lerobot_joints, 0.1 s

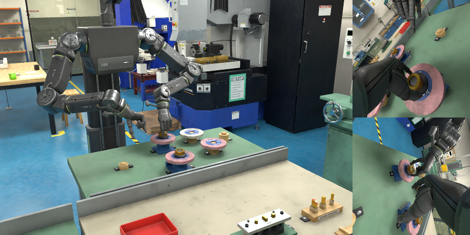R joints 28 33 -46 103 70 -64 -78, 452 -51 996, 37 15 -92, -37 93 0, 50, tips 12 -4 104, 13 82 105, 5 36 62, -9 34 55, -18 33 50. L joints 26 48 -72 121 9 -59 55, 384 109 943, 0 0 -100, -91 41 0, 32, tips 13 -9 104, 12 -70 105, 6 -36 62, -8 -34 55, -18 -33 50. Torso joints 914. Base. Camera 1716 -663 1498, -80 52 -30, 55 84 -2
{"right_j1.pos": 27.8, "right_j2.pos": 32.7, "right_j3.pos": -46.4, "right_j4.pos": 102.5, "right_j5.pos": 69.7, "right_j6.pos": -64.1, "right_j7.pos": -78.1, "right_grip.pos": 63, "right_thumb_x.pos": 12.2, "right_thumb_y.pos": -3.9, "right_thumb_z.pos": 104.3, "right_index_x.pos": 12.6, "right_index_y.pos": 82.0, "right_index_z.pos": 105.3, "right_middle_x.pos": 5.0, "right_middle_y.pos": 36.3, "right_middle_z.pos": 62.2, "right_ring_x.pos": -8.7, "right_ring_y.pos": 34.3, "right_ring_z.pos": 55.0, "right_little_x.pos": -18.2, "right_little_y.pos": 32.6, "right_little_z.pos": 49.9, "left_j1.pos": 26.4, "left_j2.pos": 48.5, "left_j3.pos": -71.9, "left_j4.pos": 121.2, "left_j5.pos": 9.3, "left_j6.pos": -58.5, "left_j7.pos": 55.4, "left_grip.pos": 39, "left_thumb_x.pos": 13.0, "left_thumb_y.pos": -8.9, "left_thumb_z.pos": 104.4, "left_index_x.pos": 12.3, "left_index_y.pos": -69.8, "left_index_z.pos": 105.5, "left_middle_x.pos": 5.7, "left_middle_y.pos": -36.4, "left_middle_z.pos": 61.8, "left_ring_x.pos": -8.2, "left_ring_y.pos": -33.6, "left_ring_z.pos": 55.3, "left_little_x.pos": -18.2, "left_little_y.pos": -32.8, "left_little_z.pos": 50.4, "t1.pos": 913.9, "forward.pos": 0.0, "left.pos": 0.0, "turn_left.pos": 0.0}

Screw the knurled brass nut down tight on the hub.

{"right_j1.pos": 27.8, "right_j2.pos": 32.7, "right_j3.pos": -46.4, "right_j4.pos": 102.5, "right_j5.pos": 69.7, "right_j6.pos": -64.1, "right_j7.pos": -78.1, "right_grip.pos": 63, "right_thumb_x.pos": 12.2, "right_thumb_y.pos": -4.0, "right_thumb_z.pos": 104.3, "right_index_x.pos": 12.6, "right_index_y.pos": 82.4, "right_index_z.pos": 105.3, "right_middle_x.pos": 5.0, "right_middle_y.pos": 36.3, "right_middle_z.pos": 61.6, "right_ring_x.pos": -8.7, "right_ring_y.pos": 34.3, "right_ring_z.pos": 54.9, "right_little_x.pos": -17.9, "right_little_y.pos": 32.6, "right_little_z.pos": 50.0, "left_j1.pos": 26.4, "left_j2.pos": 48.5, "left_j3.pos": -72.0, "left_j4.pos": 121.1, "left_j5.pos": 9.4, "left_j6.pos": -58.3, "left_j7.pos": 55.1, "left_grip.pos": 31, "left_thumb_x.pos": 12.0, "left_thumb_y.pos": -13.9, "left_thumb_z.pos": 104.4, "left_index_x.pos": 12.3, "left_index_y.pos": -65.8, "left_index_z.pos": 105.5, "left_middle_x.pos": 5.7, "left_middle_y.pos": -36.5, "left_middle_z.pos": 61.6, "left_ring_x.pos": -8.2, "left_ring_y.pos": -33.8, "left_ring_z.pos": 54.9, "left_little_x.pos": -18.1, "left_little_y.pos": -32.8, "left_little_z.pos": 49.8, "t1.pos": 913.9, "forward.pos": 0.1, "left.pos": 0.0, "turn_left.pos": 0.0}
